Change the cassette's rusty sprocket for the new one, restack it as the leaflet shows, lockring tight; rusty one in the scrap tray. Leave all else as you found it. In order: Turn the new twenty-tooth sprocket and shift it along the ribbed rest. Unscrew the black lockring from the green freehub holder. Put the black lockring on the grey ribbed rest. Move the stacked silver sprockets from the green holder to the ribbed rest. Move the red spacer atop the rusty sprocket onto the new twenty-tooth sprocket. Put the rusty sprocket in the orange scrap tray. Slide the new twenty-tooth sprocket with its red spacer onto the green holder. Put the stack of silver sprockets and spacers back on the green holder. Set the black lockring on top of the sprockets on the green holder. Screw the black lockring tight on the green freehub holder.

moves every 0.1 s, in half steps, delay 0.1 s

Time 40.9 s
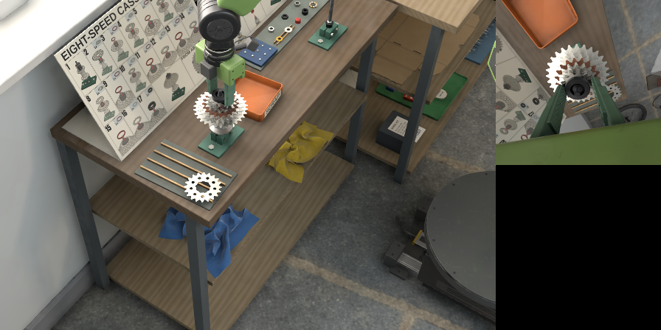C551 R486821562500600500570500428045e558667567

R500500500500500500484
hold
hold
hold
hold
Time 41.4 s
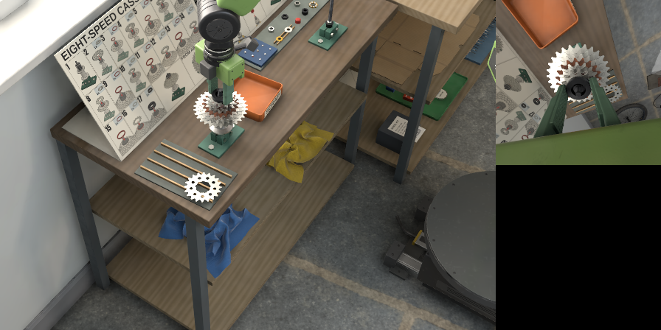C551 R485821563500600500570500428038e557667567

hold
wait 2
R501498497500464500500
R501498497500430500500
R501498497500420500500
R501498497500420500500
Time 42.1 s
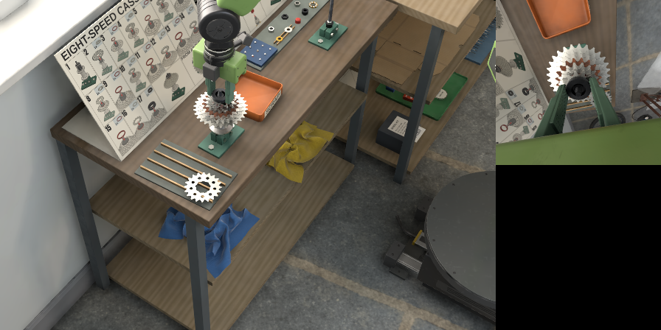C551 R485821563500600500592500462038e558667567

R501498497500420500500
R503498497500418500500
R503498497500418500500
R503498497499418498500
R503498497499418498500
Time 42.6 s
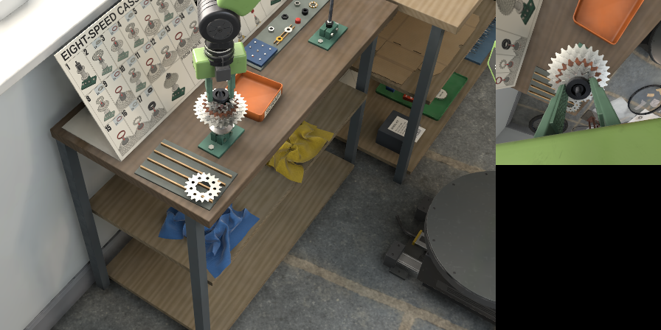C551 R485821563500600500593500537038e558667567

R504498498500420500500
R504498498499420498500
R504498498499418498500
R503498497499418498500
R504498498500418500500
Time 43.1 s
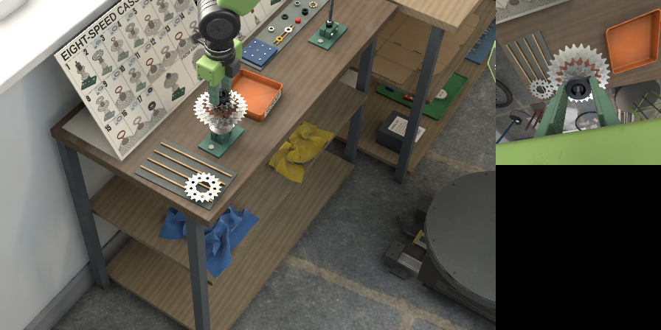C551 R485821563500600500549500587038e558667567

R504498498500418500500
R504498498501418497500
R504498498499420498500
R504498498500420500500
R504498498502418499500
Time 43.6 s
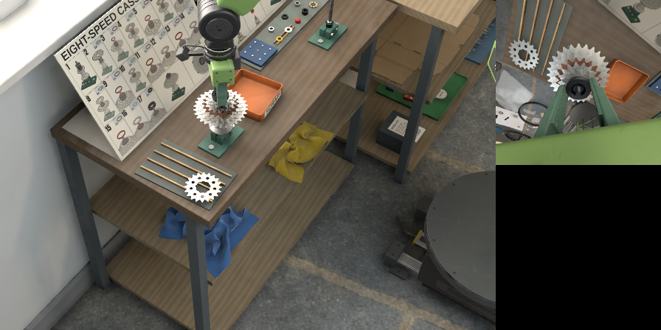C551 R485821562499600500467500594038e558667567

R504498498502418499500
R504498498502418499500
R504498498500418500500
R504498498500420500500
R502498499502420499500
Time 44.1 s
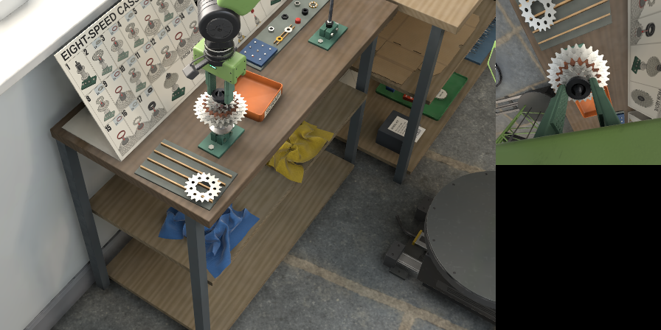C551 R485821562500600500411500545038e558667567

R502498499502418499500
R504498498500418500500
R504498498500418500500
R502498499500418500500
R502498499500420500500
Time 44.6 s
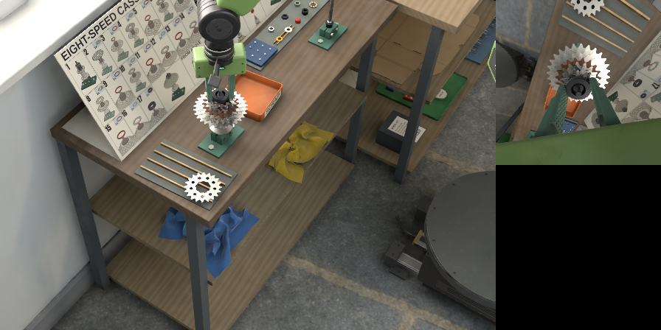C551 R485821562500600500405500470038e558667567

R502498499500420500500
R502498499500418500500
R502498499500418500500
R502498499500418500500
R502498499500430500510
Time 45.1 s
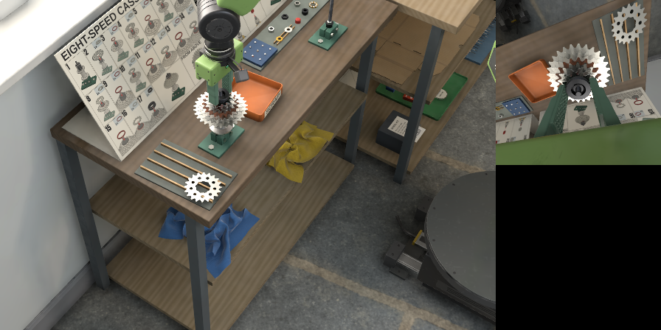C551 R485821562500600500452500412038e558667567

R502498499500460500507
hold
hold
R500500500500510500500
R500500500500540500500
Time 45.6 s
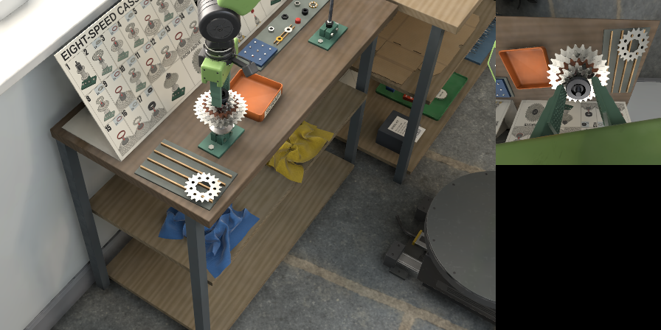C551 R486821562500600500465500406045e558667567

R500500500500568500500
R500500500499578498500
R500500500499582498500
R500500500500582500500
R500500500500580500500
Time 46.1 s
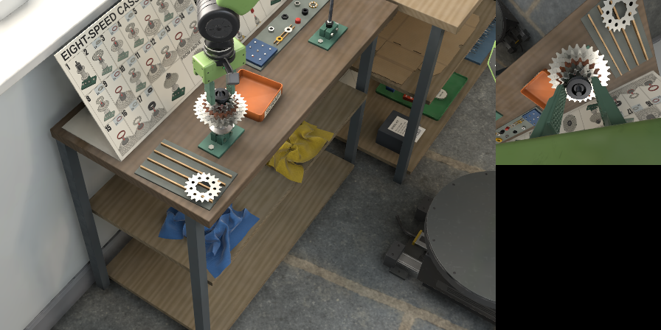C551 R486821562500600500412500453045e558667568

R500500500500580500500
R500500500500580500500
R499500498498580501500
R500500500498580501500
R500500500500578500500
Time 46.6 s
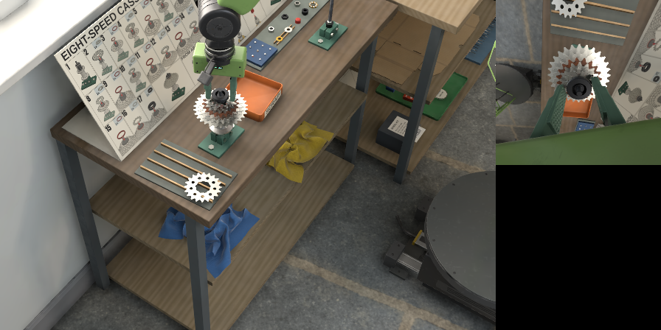C551 R486821562499600499402500521045e558667568

R502500499500578500500
R500500500498580501500
R500500500498578501500
R500500500500576500500
R500500500500576500500
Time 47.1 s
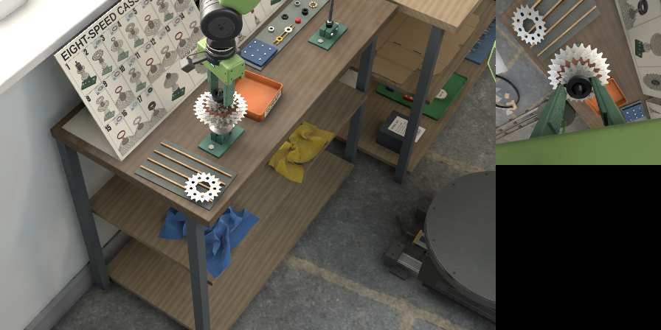C551 R486821562498600499449500586045e558666568

R500500500500576500500
R500500500500576500500
R500502500500576500500
R500502500500578500500
R500500500501578502500
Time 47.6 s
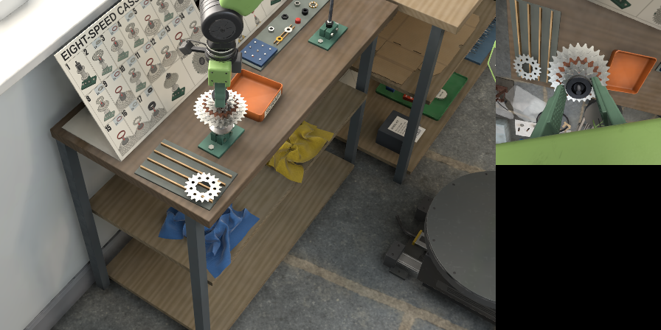C551 R486821562498600500513500599045e558666567

R500500500501576502500
R501500502500576500500
R500500500500576500500
R500500500501576502500
R500500500501576502500
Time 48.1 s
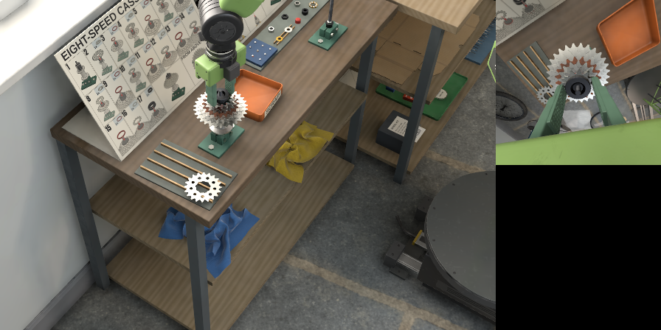C551 R486821562498600503581500559045e558667566

R500500500500576500500
R500500500500576500500
R501500502500578500500
R500500500500578500500
R500500500502578499500
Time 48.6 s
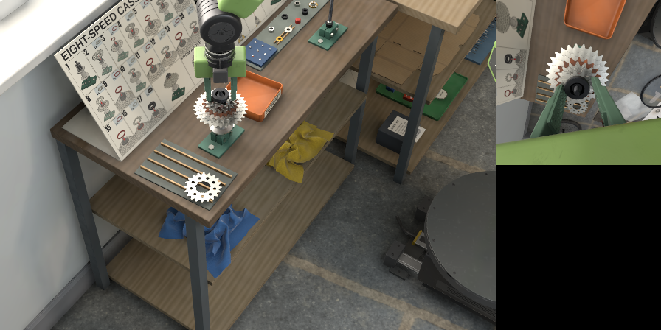C551 R486821562500600503600500496045e558667566

R500500500502580499500
R500500500500582500500
R500500500500576500489
R500500500500548500500
hold
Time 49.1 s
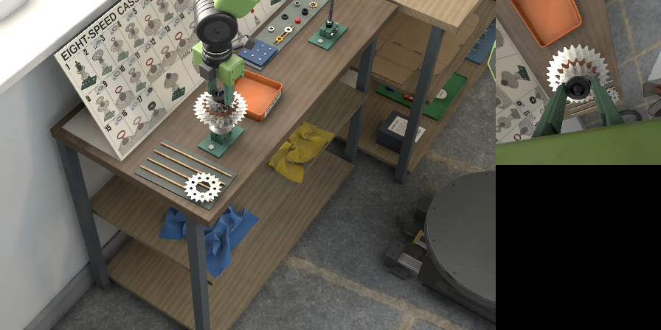C551 R485821562503600503572500431040e557668566

hold
hold
R504500498502498499494
hold
hold
R503500501500464500500
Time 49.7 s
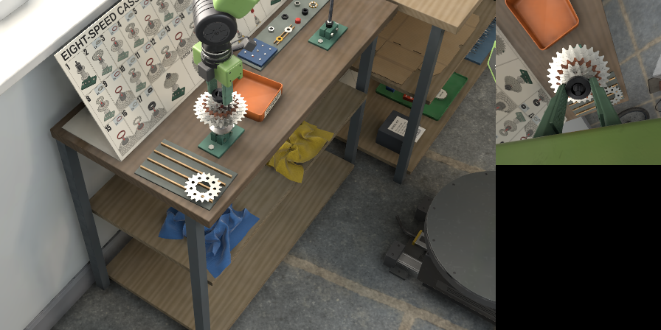C551 R485821562503600503570500428039e557668566

R502500499500428500500
R504500498500416500500
R504500498500418500500
R502500499500418500500
R502500499499418498500
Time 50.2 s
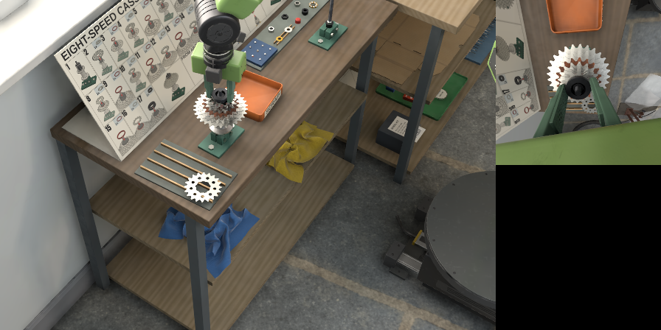C551 R485821562500600504599501485039e558667566

R502500499499418498500
R502498499500418500500
R502500499500418500500
R502500499500420500500
R502500499500422500500
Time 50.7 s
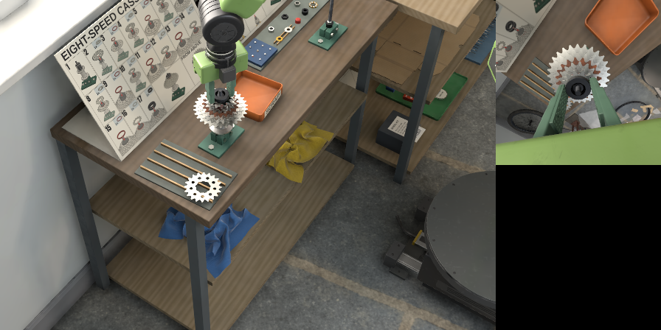C551 R485821562497600504586500551039e558667566

R502500499500424500500
R502498499502424499500
R502500499502424499500
R502500499500424500500
R502500499499422498500
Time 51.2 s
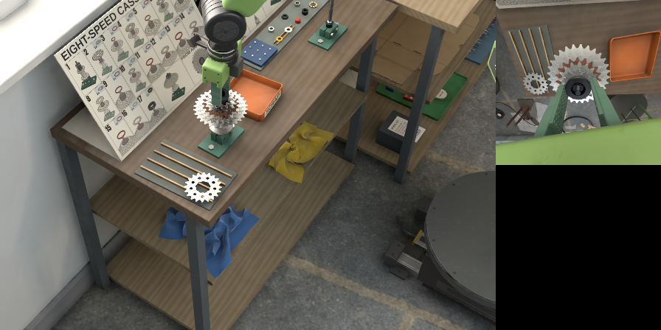C551 R485821562495600501525500597039e559666567

R502500499502422499500
R501500497500424500500
R501500497500424500500
R501500497500424500500
R501500497500426500500
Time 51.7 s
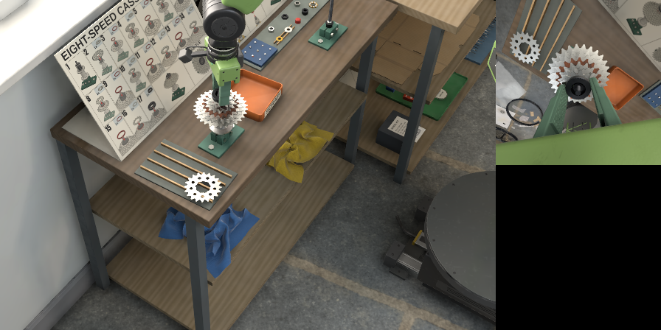C551 R485821562496600498454500589039e559666568

R501500497500424500500
R501500497500422500500
R501500497500422500500
R501500497500422500500
R503500497500422500500
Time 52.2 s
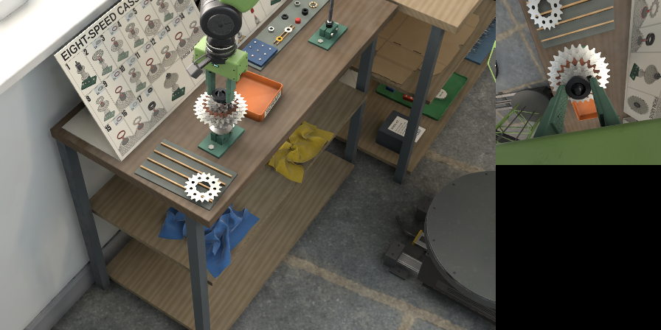C551 R485821562498600496410500543039e558667569

R503500497500422500500
R503500497500420500500
R503500497500418500500
R503500497500418500500
R503500497500418500500
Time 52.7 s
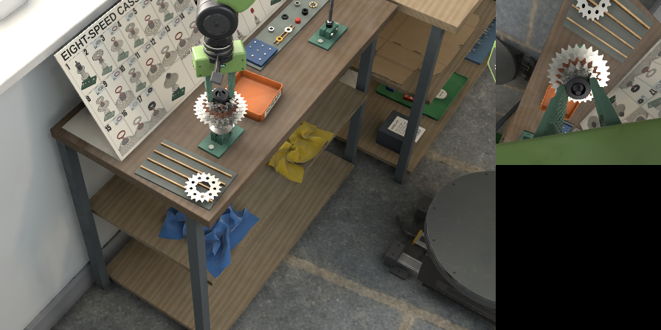C551 R485821563501600496407500463039e557668569

R504500498499416498500
R504500498499414498500
R504500498500412500500
R503498497500432500500
R503496497499468498500
